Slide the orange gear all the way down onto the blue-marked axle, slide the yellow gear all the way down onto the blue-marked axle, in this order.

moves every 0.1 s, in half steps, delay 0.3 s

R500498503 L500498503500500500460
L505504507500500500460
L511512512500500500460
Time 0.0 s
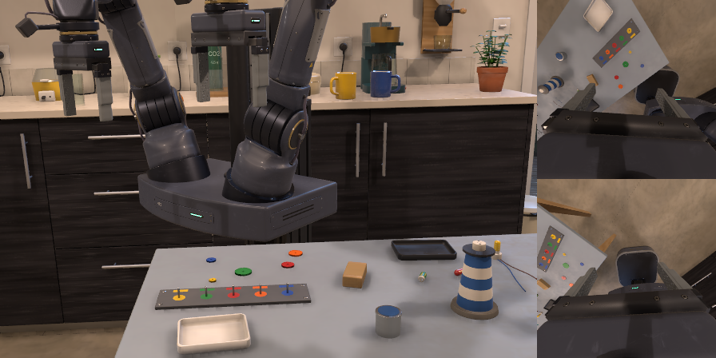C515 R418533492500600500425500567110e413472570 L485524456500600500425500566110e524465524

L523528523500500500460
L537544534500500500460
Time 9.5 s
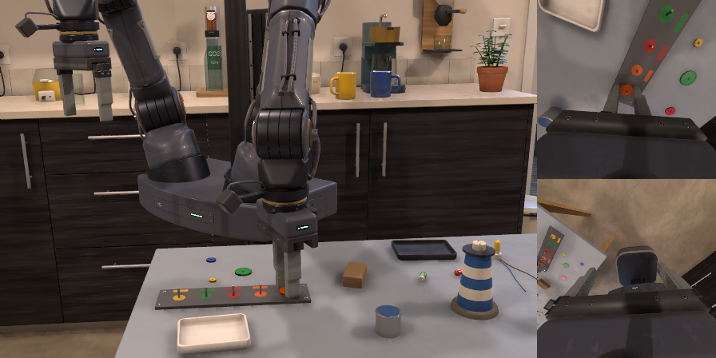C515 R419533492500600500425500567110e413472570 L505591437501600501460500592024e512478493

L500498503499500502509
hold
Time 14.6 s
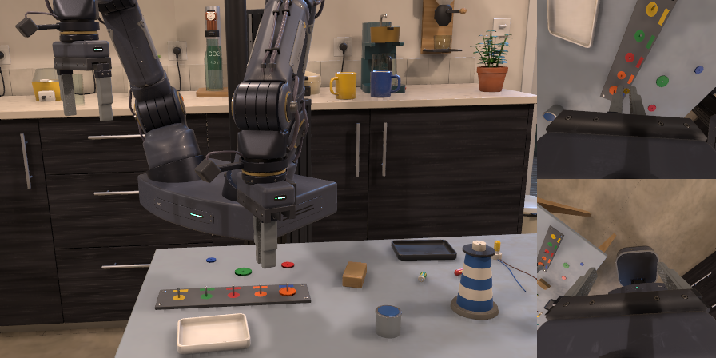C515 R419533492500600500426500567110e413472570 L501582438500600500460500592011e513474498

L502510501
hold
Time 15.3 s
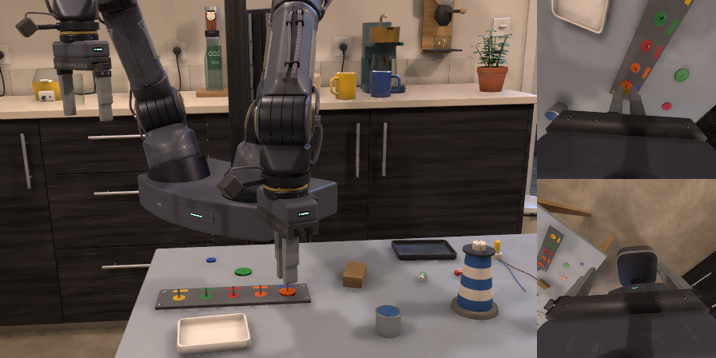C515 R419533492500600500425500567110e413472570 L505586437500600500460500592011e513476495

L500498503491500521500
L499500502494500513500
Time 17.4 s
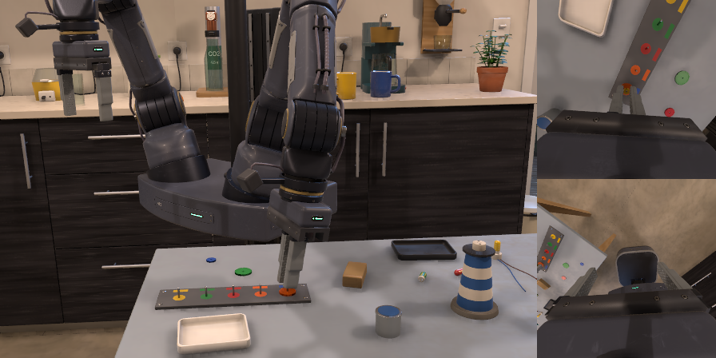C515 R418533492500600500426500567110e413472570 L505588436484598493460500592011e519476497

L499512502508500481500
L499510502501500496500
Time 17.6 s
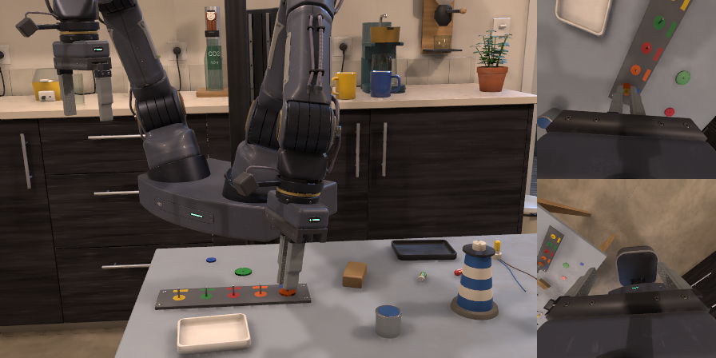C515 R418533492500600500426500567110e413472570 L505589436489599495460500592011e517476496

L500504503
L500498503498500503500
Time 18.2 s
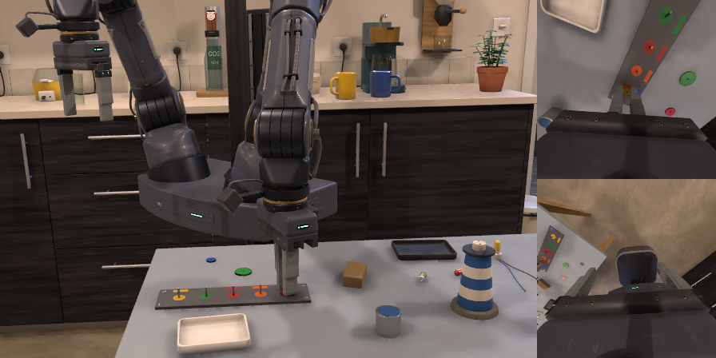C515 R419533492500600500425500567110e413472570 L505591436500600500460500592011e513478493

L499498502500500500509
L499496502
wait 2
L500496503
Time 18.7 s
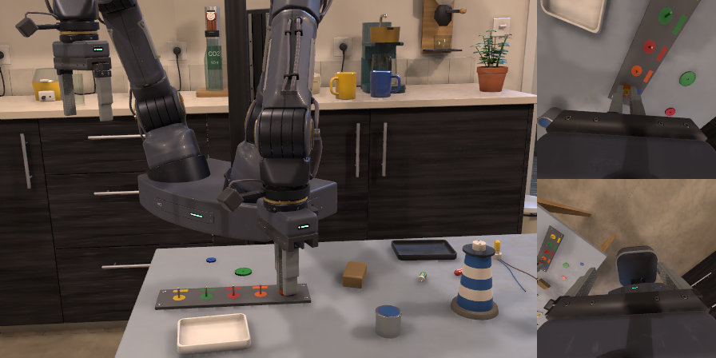C515 R419533492500600500426500567110e413472570 L505591436500600500460500592011e513478493

L500488503
L500478503500500500540
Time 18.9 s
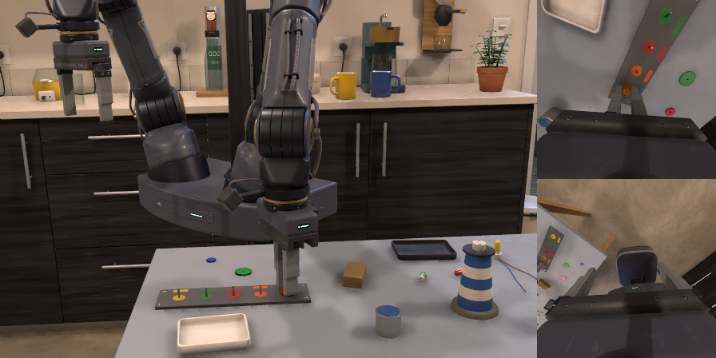C515 R419533492500600500425500567110e413472570 L505591436500600500460500592021e513478493

L500462503
L500446503
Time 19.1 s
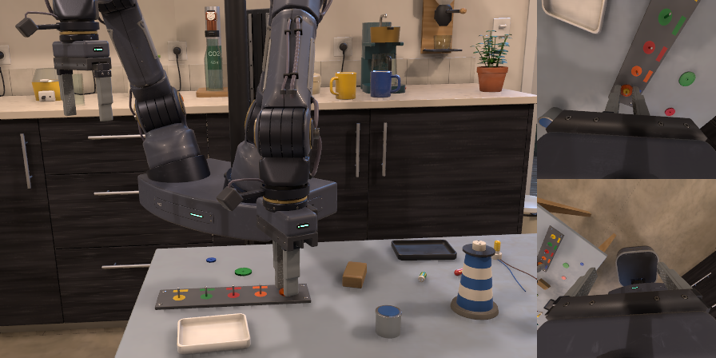C515 R419533492500600500426500567110e413472570 L505591436500600500460500592020e513478493

L500428503
L499418502
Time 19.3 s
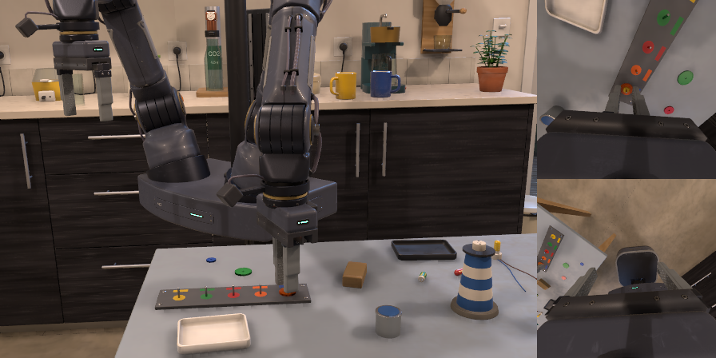C515 R419533492500600500426500567110e413472570 L505588437500600500460500592020e513476495

L499420502
L500434503
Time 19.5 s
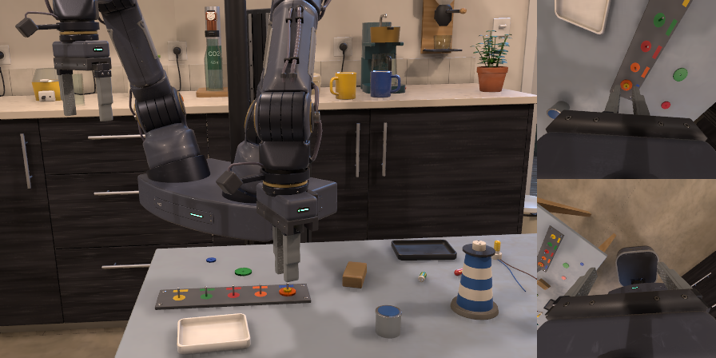C515 R419533492500600500426500567110e413472570 L505582437500600500460500592034e514474499

L500452503
L502468501
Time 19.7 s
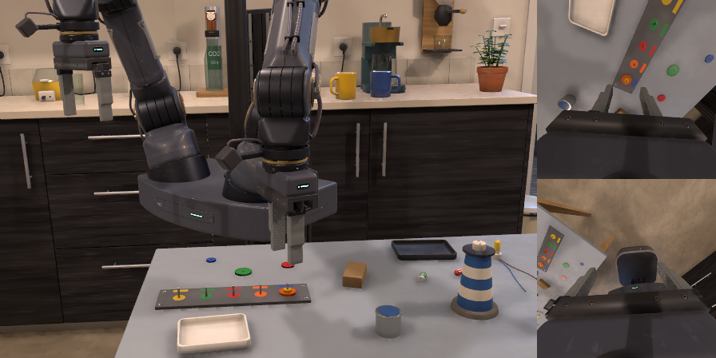C515 R419533492500600500426500567110e413472570 L505573436500600499460501592060e515472503

L499484502
hold
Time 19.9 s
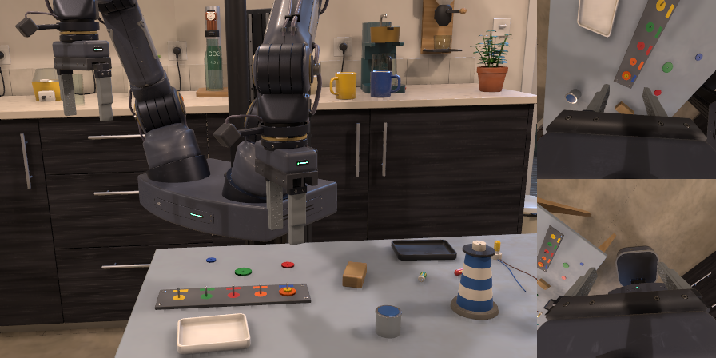C515 R419533492500600500426500567110e413472570 L505566436500600499460501592060e516470506

L500498503
hold
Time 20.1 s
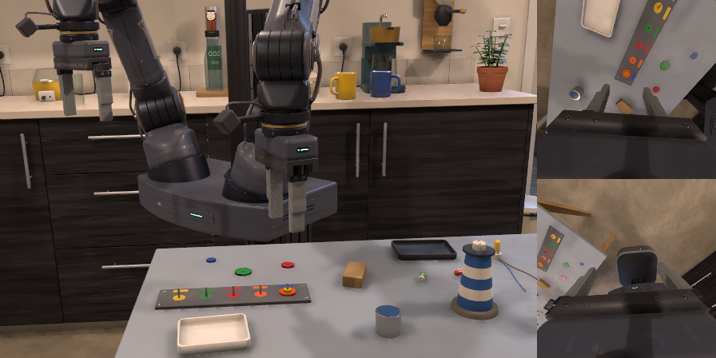C515 R419533492500600500426500567110e413472570 L505564436500600500460500592060e516470506

hold
hold
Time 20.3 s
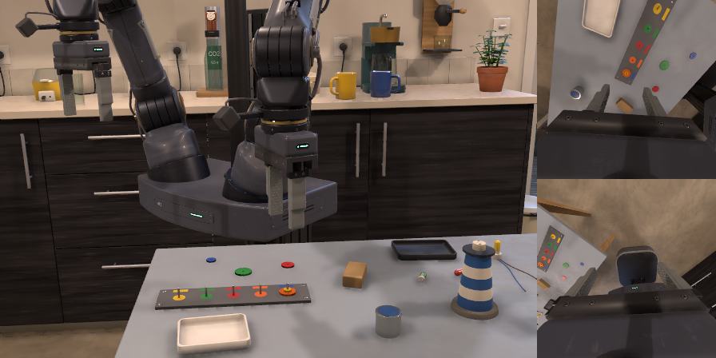C515 R419533492500600500426500567110e413472570 L505564436500600500460500592060e516470506

hold
hold
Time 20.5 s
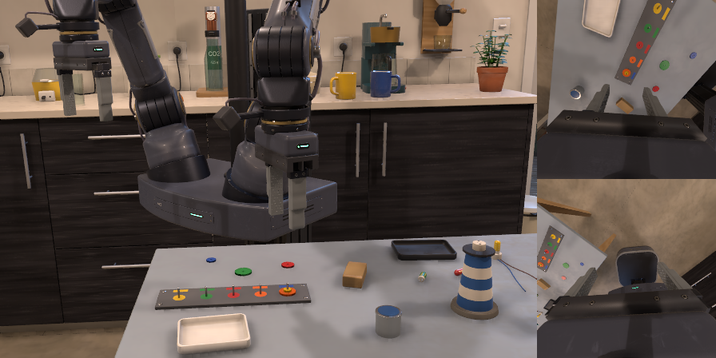C515 R419533492500600500426500567110e413472570 L505564436500600500460500592060e516470506

hold
hold
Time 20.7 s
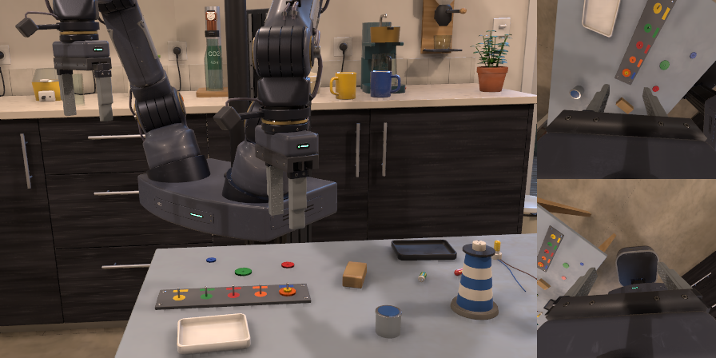C515 R419533492500600500426500567110e413472570 L505564437500600500460500592060e516470506

hold
hold
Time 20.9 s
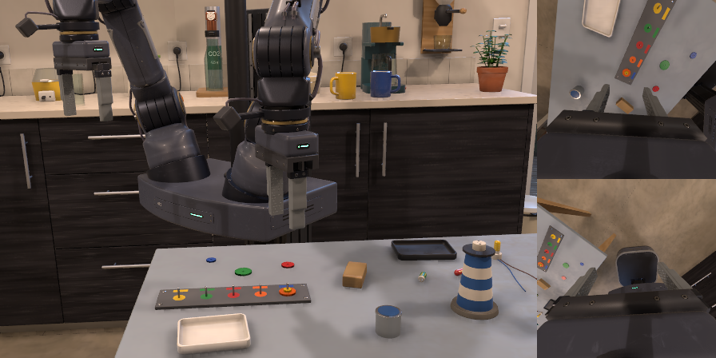C515 R419533492500600500426500567110e413472570 L505564437500600500460500592060e516470506

hold
hold
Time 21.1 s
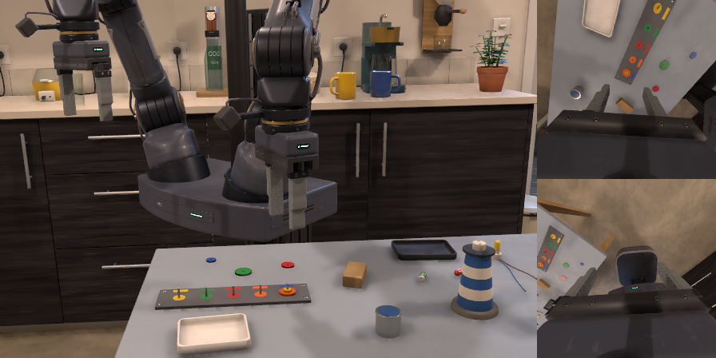C515 R419533492500600500426500567110e413472570 L505564437500600500460500592060e516470506

hold
hold
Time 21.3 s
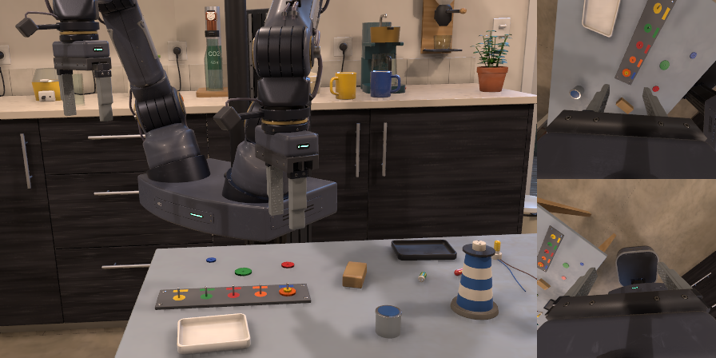C515 R419533492500600500426500567110e413472570 L505564436500600500460500592060e516470506

done
